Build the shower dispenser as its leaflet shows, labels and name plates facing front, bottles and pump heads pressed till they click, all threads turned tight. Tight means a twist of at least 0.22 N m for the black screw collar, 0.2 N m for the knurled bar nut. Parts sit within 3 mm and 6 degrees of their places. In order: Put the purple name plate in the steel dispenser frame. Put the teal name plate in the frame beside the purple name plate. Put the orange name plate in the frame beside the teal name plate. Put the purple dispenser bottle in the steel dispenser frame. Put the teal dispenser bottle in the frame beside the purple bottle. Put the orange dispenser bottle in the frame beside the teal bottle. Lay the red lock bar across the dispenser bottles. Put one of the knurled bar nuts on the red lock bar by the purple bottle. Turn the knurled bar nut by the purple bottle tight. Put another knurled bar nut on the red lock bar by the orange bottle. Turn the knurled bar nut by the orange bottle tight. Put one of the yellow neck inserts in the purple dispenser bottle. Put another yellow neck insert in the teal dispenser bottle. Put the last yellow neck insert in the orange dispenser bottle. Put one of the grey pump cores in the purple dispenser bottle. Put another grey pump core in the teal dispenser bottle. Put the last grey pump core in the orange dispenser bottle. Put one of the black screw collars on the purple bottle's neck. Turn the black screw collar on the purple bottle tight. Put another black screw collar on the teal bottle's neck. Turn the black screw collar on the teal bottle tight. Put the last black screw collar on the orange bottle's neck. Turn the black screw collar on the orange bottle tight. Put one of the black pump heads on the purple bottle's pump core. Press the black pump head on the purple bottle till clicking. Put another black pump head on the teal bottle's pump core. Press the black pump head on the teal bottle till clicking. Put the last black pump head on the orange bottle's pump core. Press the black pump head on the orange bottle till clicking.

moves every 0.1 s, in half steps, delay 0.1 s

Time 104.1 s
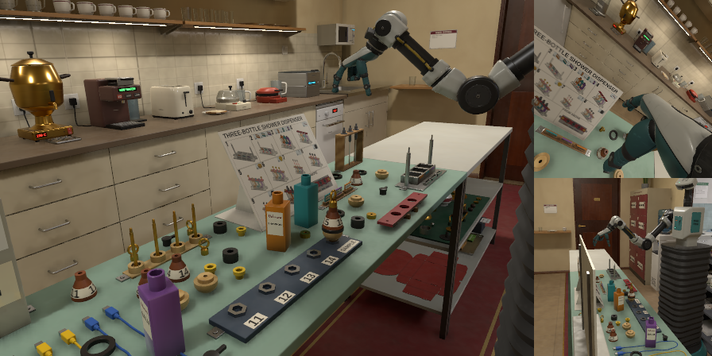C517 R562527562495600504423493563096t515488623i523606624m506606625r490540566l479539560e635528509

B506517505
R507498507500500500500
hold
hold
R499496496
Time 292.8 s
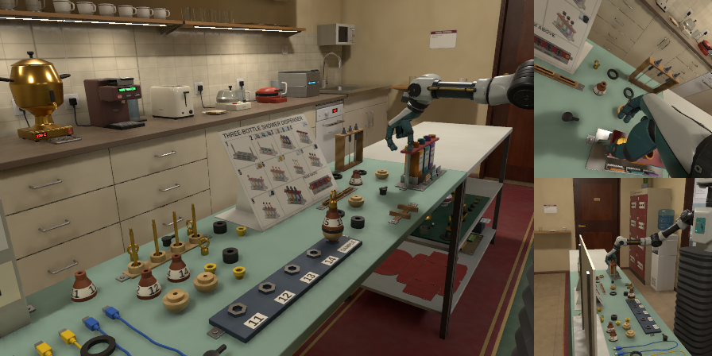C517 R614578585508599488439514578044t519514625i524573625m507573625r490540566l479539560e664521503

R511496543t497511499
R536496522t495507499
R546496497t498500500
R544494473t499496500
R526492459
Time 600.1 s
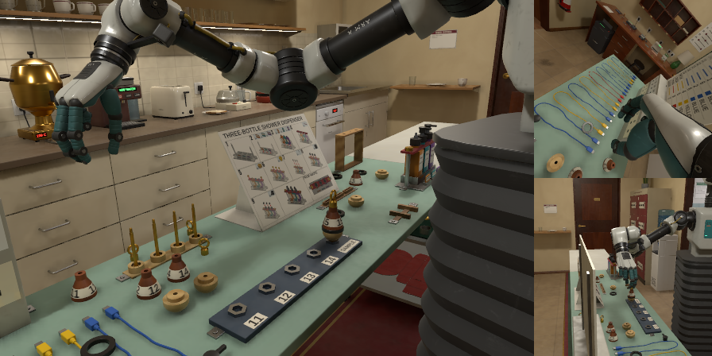C517 R433533401500600501447500415040t514519624i524575626m506575625r490540566l478539559e514510450

R530530483500486500500
R546552472500476500500
R555562467500470500500
R561572462500464500500
R563574461500460500500
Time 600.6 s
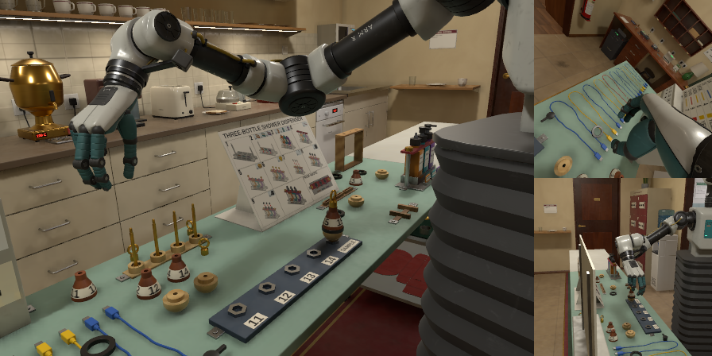C517 R445548393499600501468501405040t514519624i524575626m506575625r490540566l478539559e519516452

R561572462500460500500
R559572462500460500500
R559570462500458500500
R559570462500458498500
R557568464500460498500
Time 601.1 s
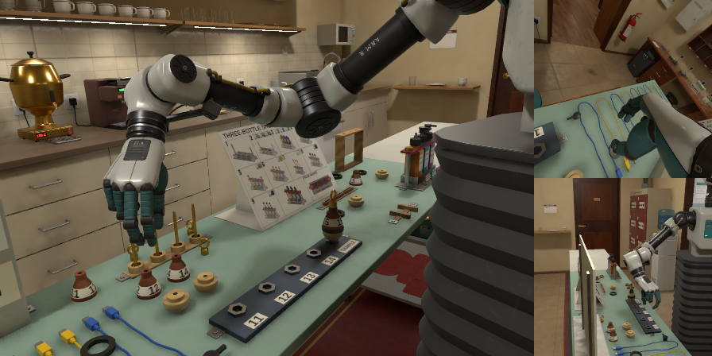C517 R459566384500600500503500400040t514519624i524575626m506575625r490540566l478539559e525527446

R557570464500460498500
R557570464500460500500
R557574464500458500500
R551582467500460500500
R544588471500462500500
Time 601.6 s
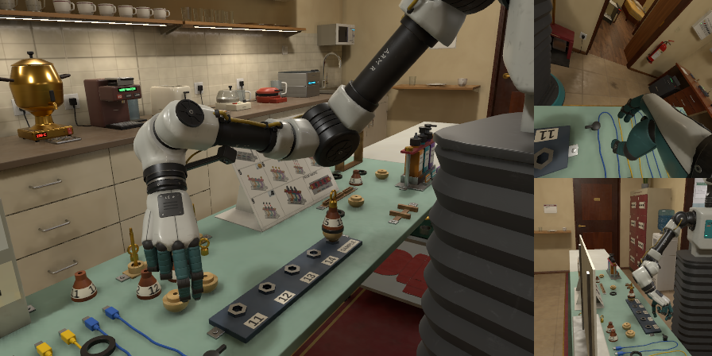C517 R472586376500600500537500407040t514519624i524575626m506575625r490540566l478539559e531538432

R531584481500466500500
R518572489500472500500
R508558497500482500500
R502542498500490502500
R502522500
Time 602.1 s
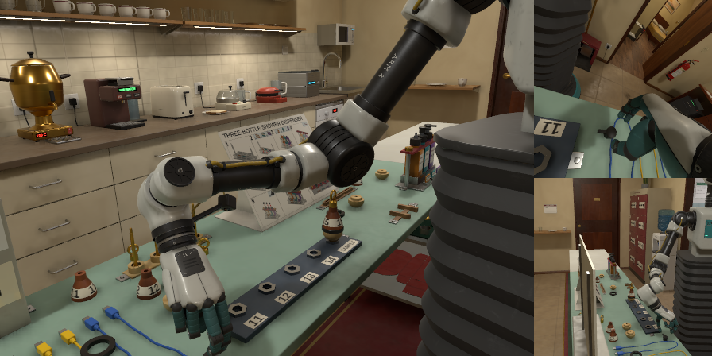C517 R475602374500600499553499415040t514519624i524575626m506575625r490540566l478539559e533542420

hold
R502496500500500500500
hold
hold
hold
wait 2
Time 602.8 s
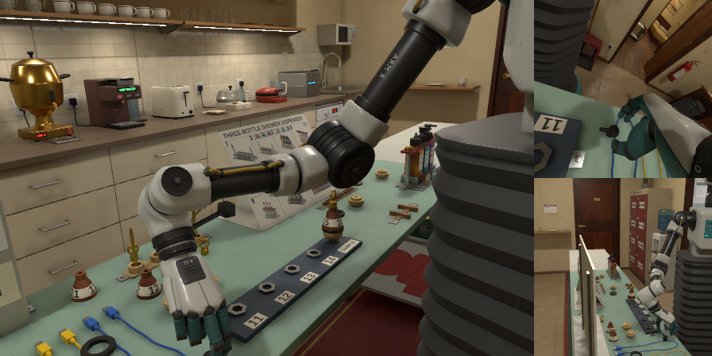C517 R475603374500600500553500415040t514519624i524575626m506575625r490540566l478539559e533542419

hold
hold
R500498500
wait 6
R504510497
R506524497
R506528497
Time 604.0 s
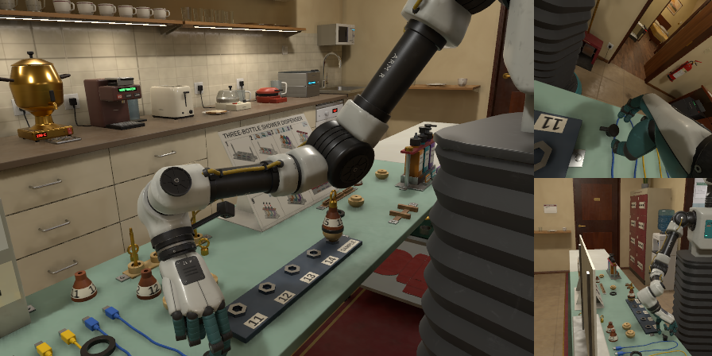C517 R475605374500600499553499415040t514519624i524575626m506575625r490540566l478539559e532542418

R502522500
R502512500
R502502500
hold
hold
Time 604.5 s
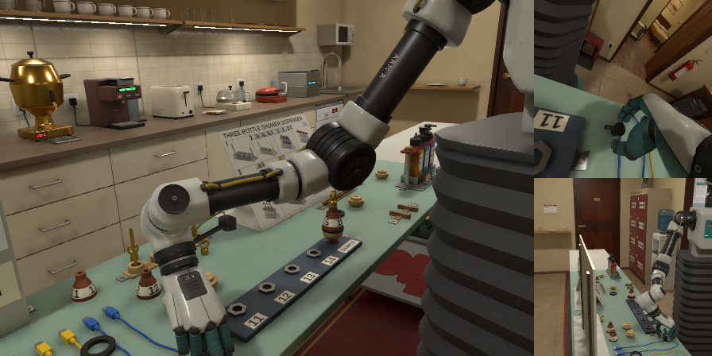C517 R475609374500600500553500415040t514519624i524575626m506575625r490540566l478539559e532542417

Rt501505500i500494500m500495500
hold
Ri500494500m500495500
Rt500504500i500494500m500495500
Rt500504500i500494500m500495500
Rt500504500i500494500m500495500
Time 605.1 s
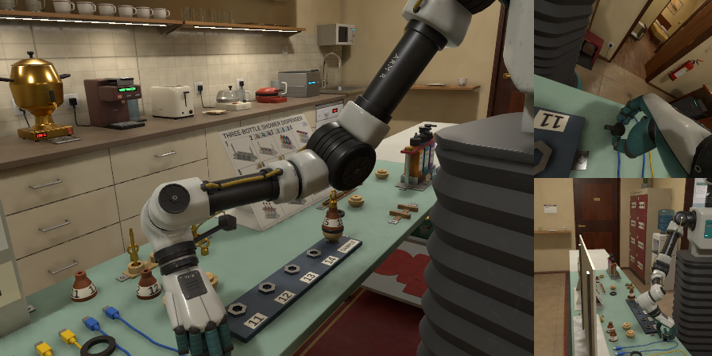C517 R475609374500600500553500415026t515525624i524566626m506567625r490540566l478539559e532542417

Rt500504500i500494500m500495500
Rt500499500i500499500m500495500
Rt500499500m500495500
Rt500504499i499496499m500499499
Rt501510498i499494499m500499499r500500499l501500499
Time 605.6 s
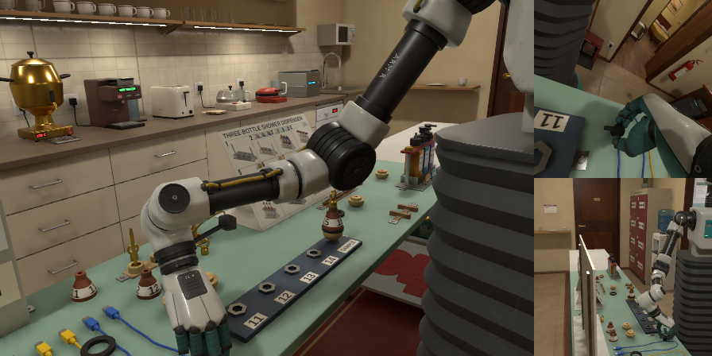C517 R475609374500600500553500415022t515525625i524562626m506561626r490540566l478539559e532542417

Rr500500497l501500497
R502486500m500498499
R502464500t501509498i499494498m500497499r500500497l501500497
R500436502r500500497
R499412506502502500500l500501498
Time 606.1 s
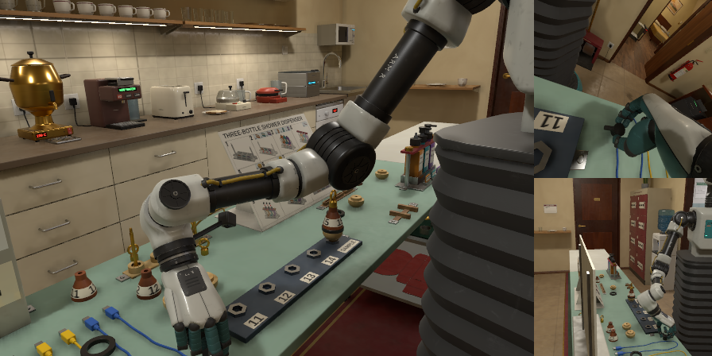C517 R475605374500600500553500415019t515527624i524561626m507562625r490540562l479539556e533542419

R488402524500506500500t501510498r500500497l500501498
R474406549500510500500t501511498i499493498m499496499l500501498
R461416571500514498500m499496498r500501497l500501498
R454420580500516498500t501511497l500501498
R451422585500516500500r500501498
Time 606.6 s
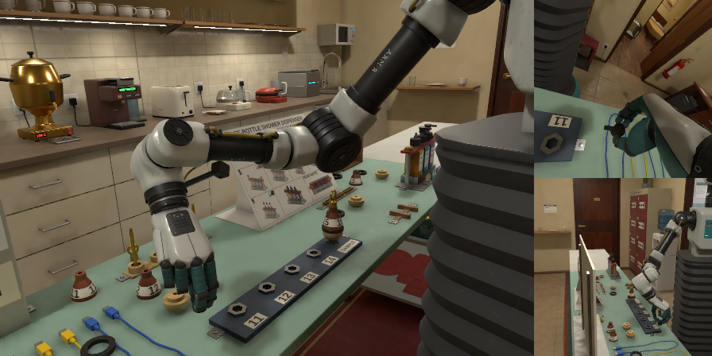C517 R468581387500600500546500411018t515527625i525561626m506561625r490540558l478541552e527533437

R453424583500516500500
R453424583500516500500
R452424581500516500500i498492498r500501499l500501499
R454426580500514500500
R459430573500512500500
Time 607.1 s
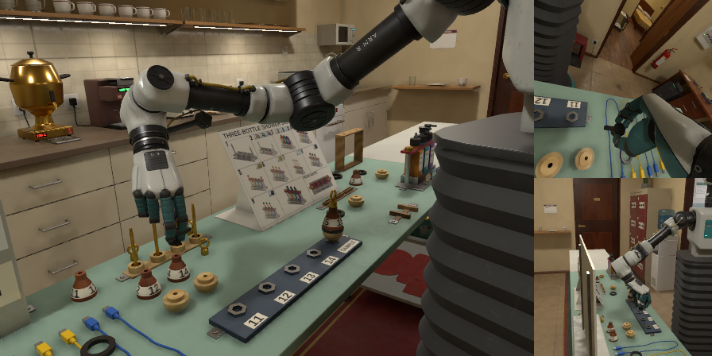C517 R456565405500600500534500406018t515528624i525561626m506561625r490541557l478542551e520516452

R466442562500510500500i498492497r499502499
R473452547500508500500
R483468531500506500500
R492482515
Rm501498500
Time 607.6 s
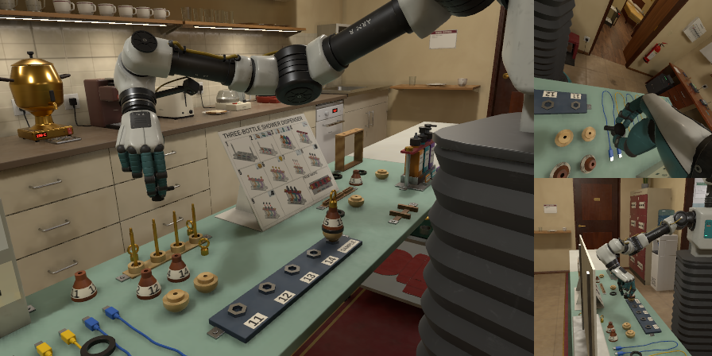C517 R449553418500600499527499404018t515527624i524561626m506561625r490543556l478542551e517508456

hold
hold
hold
hold
B499499496
B498497489
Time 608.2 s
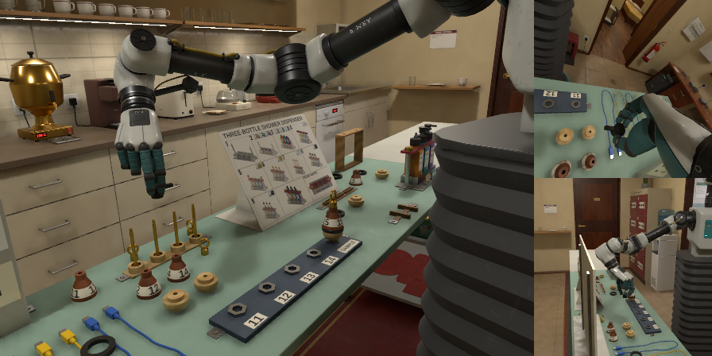C517 R449553419500600500527500404019t515527624i524561626m507561625r490543556l478542551e517508456

B497494481
B496491473
B495489465
R504496501 B494486456
B493484450
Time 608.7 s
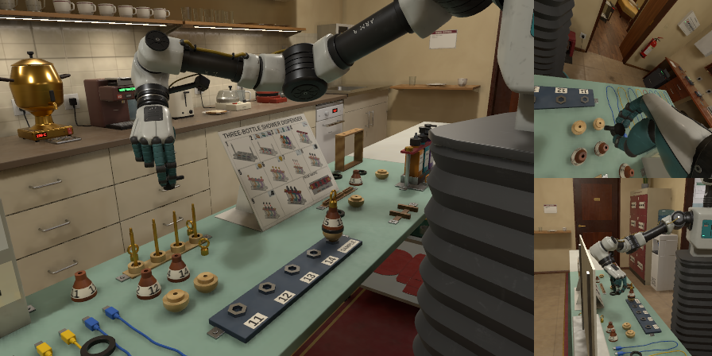C517 R453553441500600500516500401019t515527624i524561626m507561625r490543556l478542551e525508470

B491482442
B490481437
Rt502511498m499497499 B489479431
B488478426
B487477421
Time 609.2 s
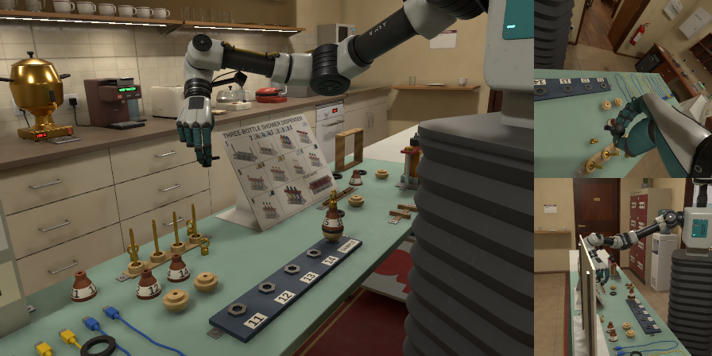C517 R469553480500600500496500400019t515527624i524561626m506561625r490543556l478542551e548508498

B487476419
B486475417
B486474415
B486474414
B486474413
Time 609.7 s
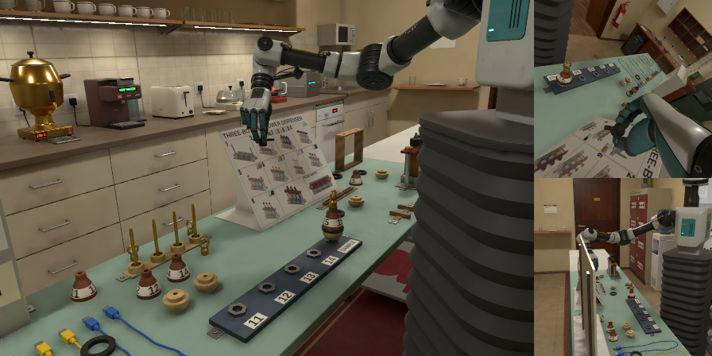C517 R510553536500600500463500407019t515527625i524561626m506561625r490543556l478542551e587508524

B486474414
B486474414
B487475417
B487476420
B487477423
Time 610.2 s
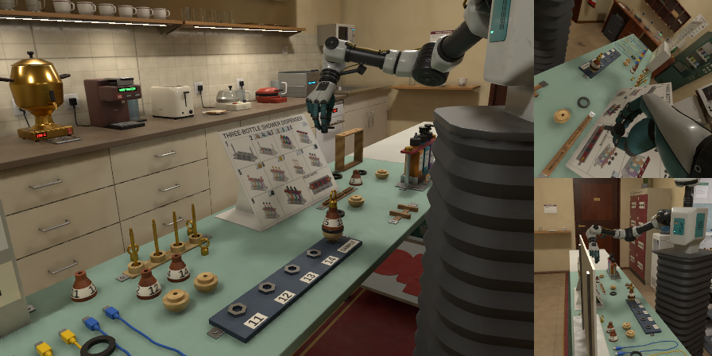C517 R556553569500600500439499421019t515527625i524561626m506561625r490543556l478542551e632508538

B488478428
B490480433
B491481438
B491483444
B492485452
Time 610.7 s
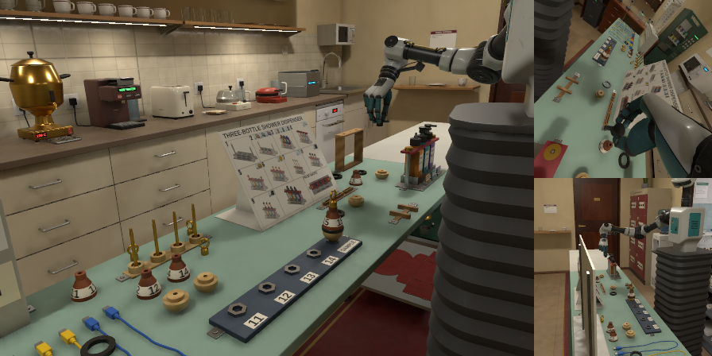C517 R604553587500600500422499438019t515527625i524561626m506561625r490543556l478542551e668508539

B494488459
B495490466
B497492475
B498495483
B499497491
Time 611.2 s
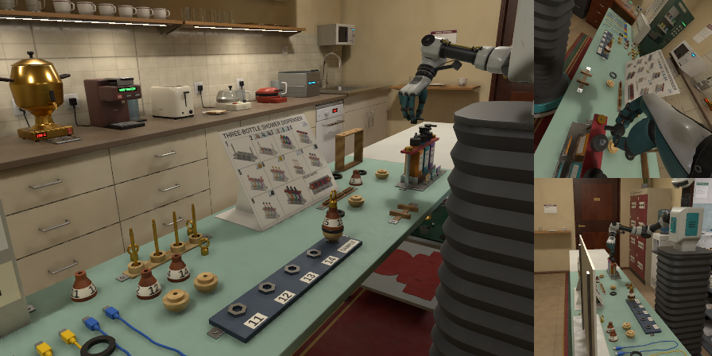C517 R631553592499600500414499449019t515527625i524561626m506561625r490543556l478542551e685508536

hold
hold
hold
hold
hold
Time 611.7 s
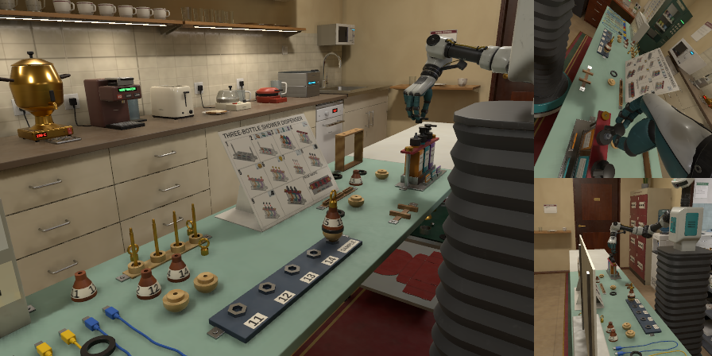C517 R632553592500600500414500449019t515527625i524561626m506561625r490543556l478542551e686508536

hold
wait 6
R501496496
hold
hold
hold
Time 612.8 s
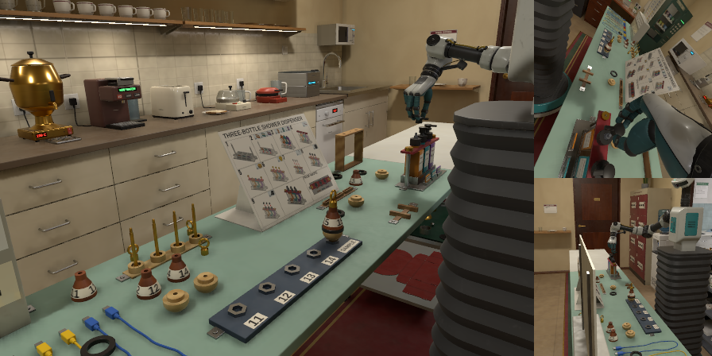C517 R632553592500600500414500449019t515527625i524561626m506561625r490543556l478542551e686508536

R496510503
R493524507
R493532505
R496528501
R500522498
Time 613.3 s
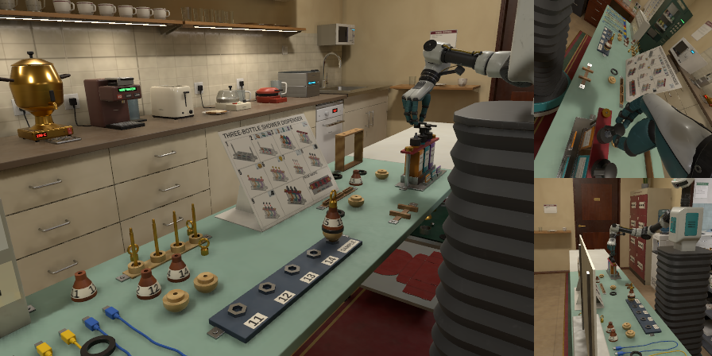C517 R631560593500600500414499449019t515527625i524561626m506561625r490543556l478542551e681511536

R502514498
R499508496
R499504496
R499504496
R499504496
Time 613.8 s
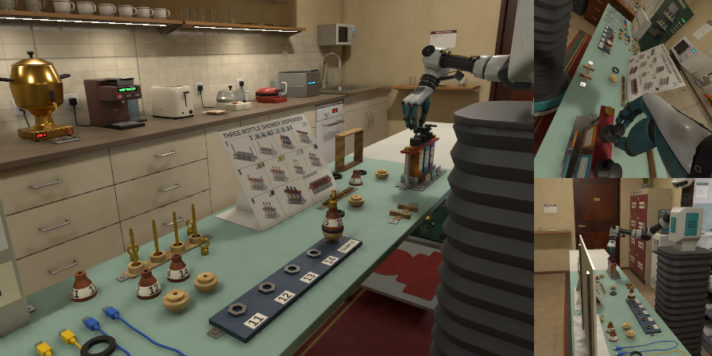C517 R631562593500600500414500449018t515527625i524561626m506561625r490543556l478542551e680513535

hold
hold
hold
R502500498t501510498m501498499
R502504498500502500500t500508498
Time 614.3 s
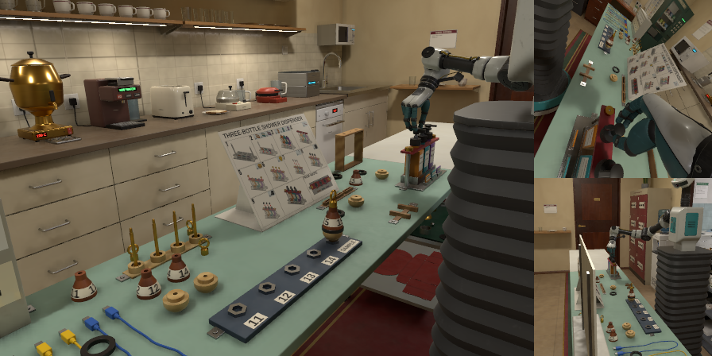C517 R631563593500600500414500449019t515527625i524561626m506561625r490543556l478542551e680513535

R499504496t500507498i499493498m501499499r500500501l501499501
R499500496t501506498i499494498r500499502
Rt502506499m500499500l501499502
Ri499495499r500499502
Rt502506499l500500502
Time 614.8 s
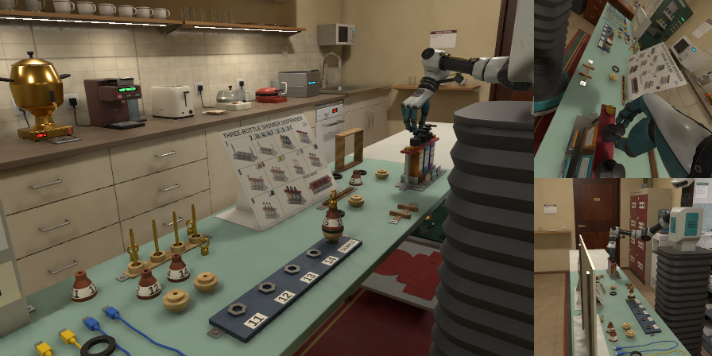C517 R631564593500600500414499450020t514527625i524561626m507561625r490542558l479541553e680513535

Rr500500502
Rt501505499r500500502l500499502
Rt500503500i499498499m500499500r500500501l501500500
Rt499500500i500500499m500501500r500500499l500500499
Rt500498500i500502500m500502500
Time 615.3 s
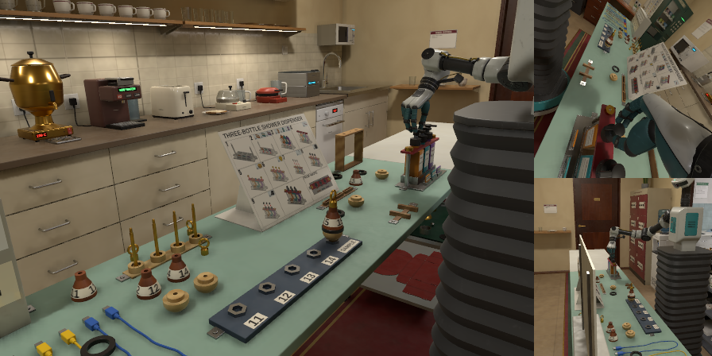C517 R631564593500600500414499450021t514526625i524562626m507562626r490542560l478541554e680513535

Rt500496500i500504500m500505500
Rt501493500i500511500m500509500r500499501l501500501
Rt501496500i500509500r500498503l500500502
Rt501500500i500505500m500504500r500499505
Rl500500502
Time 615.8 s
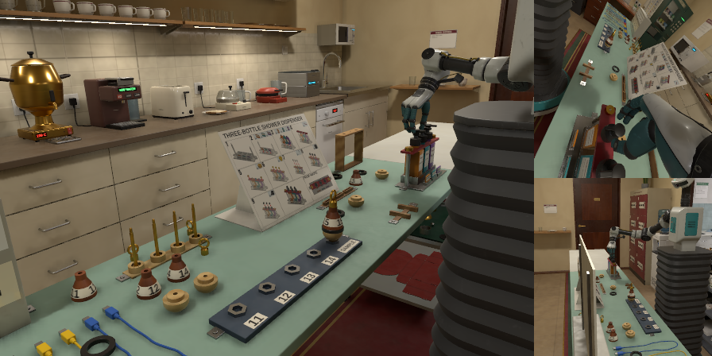C517 R631564593500600500414500450036t515521625i524572626m507571626r490540562l478540555e680513535

R499494496i499499500r500501503
R499488496r500500502l500500502
R499482496
R497480494l500500502
R488482490r500500501
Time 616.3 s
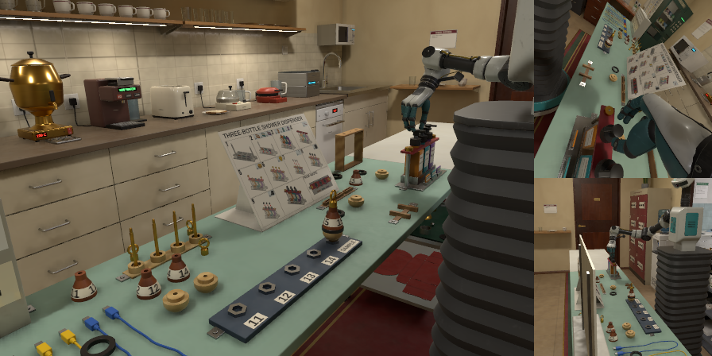C517 R631562593500600500414500450034t515522625i523571626m507571626r490540565l478540558e681512535

R477488483
R475494482l501499501
R479498485
R489500492
R495498495
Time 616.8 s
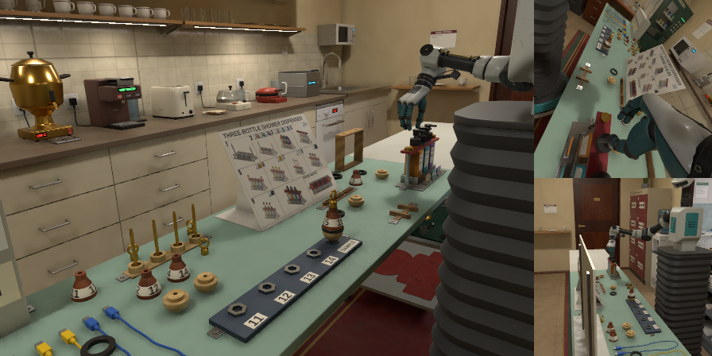C517 R626561590500600500414500450034t515522625i523571626m507571626r490540566l479540559e681514534

hold
hold
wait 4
R500502498
R500508498
R499514496
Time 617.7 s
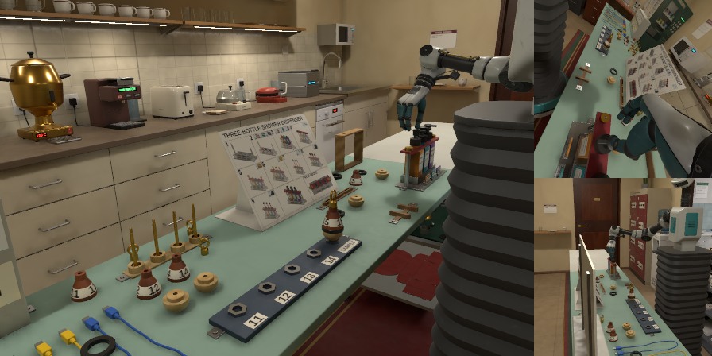C517 R626562590500600500414500450034t516522625i523571626m507571626r490540566l479539559e680514534

R499520496t499501500
R499524496500500500500
R497526496t499501500
R497528496
hold
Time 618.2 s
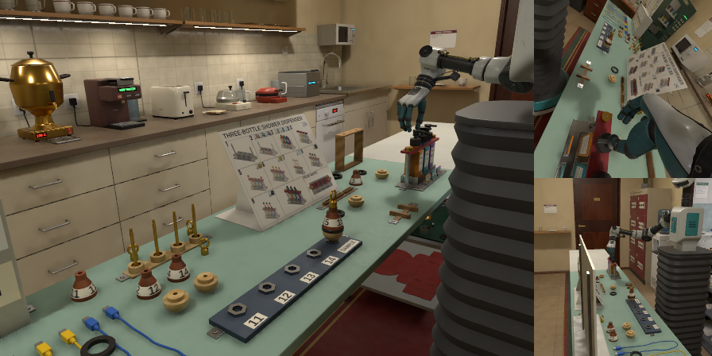C517 R627562590501600502413502450033t515522624i523571626m507571626r490540566l479539559e680515534

hold
R497508496t499487500i500512499m500512499
R497488496t499477500i500518500m500518500
R499460496t500474500m500516500
R503430493t501485499i500508500
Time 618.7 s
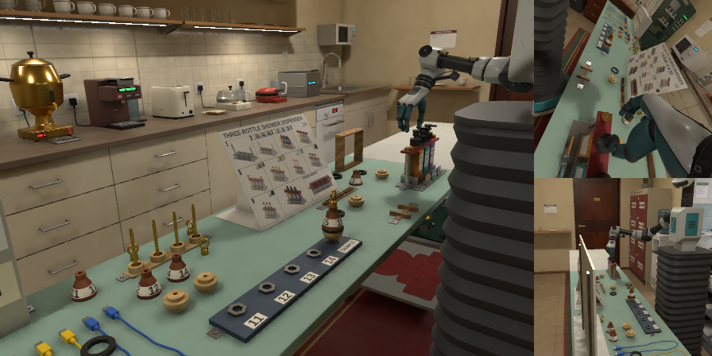C517 R626560590501600500413501450069t514503624i523587626m507587625r490540566l479539559e681513534

R514414484t501499500
R524416474t500505500
R530428471
R528444473
R523458480
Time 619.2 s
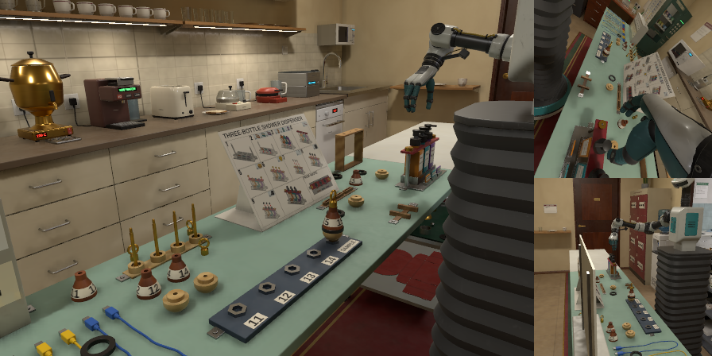C517 R632542586500600501414500450071t515503624i523590626m507589625r490540566l479539559e696496536

R516468485
R507480491
R501490494
hold
hold
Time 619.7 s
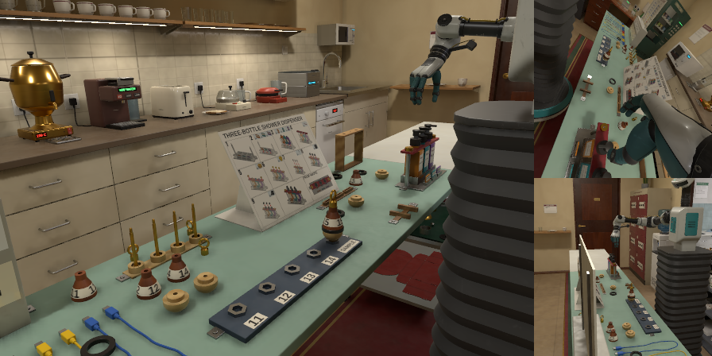C517 R634538584500600500413500450071t515504624i523590626m507589625r490540566l479539559e701487536

hold
hold
hold
hold
hold
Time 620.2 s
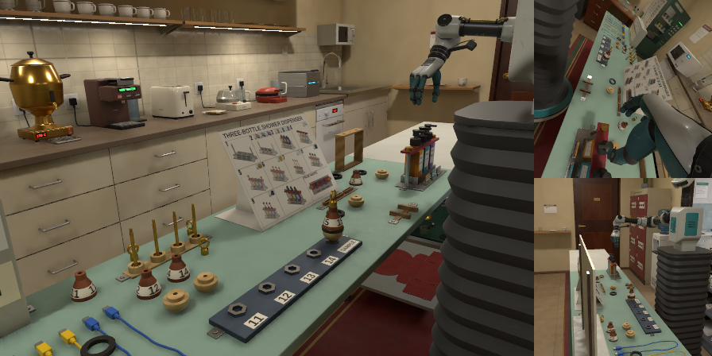C517 R634538584500600500413500450071t515504624i523590626m507589625r490540566l479539559e701487536

hold
hold
hold
hold
hold
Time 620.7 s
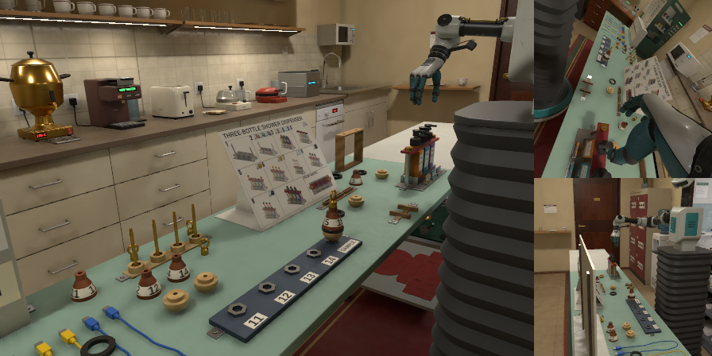C517 R634538584500600500413500450071t515504624i523590626m507589625r490540566l479539559e701487536

done
